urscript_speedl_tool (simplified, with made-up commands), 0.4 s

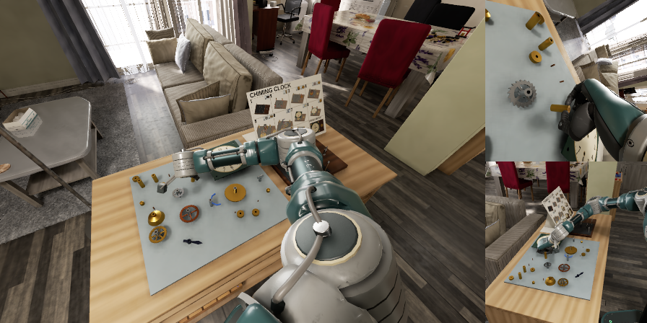R -199 602 481, 26 94 23, -67 1 74, 4, tips 17 33 107, 18 59 108, 6 43 70, -10 41 63, -21 39 57. Base. Head -49 47. Camera 649, 0 73 68, 100 0 0

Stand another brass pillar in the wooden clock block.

speedl(in_tool([0.001, 0.001, 0.001, -0.03, -0.15, 0.01]), a=5)
rq_move(250)
set_thumb([0.000, 0.000, 0.000])
set_index([0.000, 0.000, 0.000])
set_middle([0.000, 0.000, 0.000])
set_ring([0.000, 0.000, 0.003])
set_little([-0.001, -0.001, 0.003])
set_base([0.000, 0.000, 0.000])
set_head([0.00, 0.00])
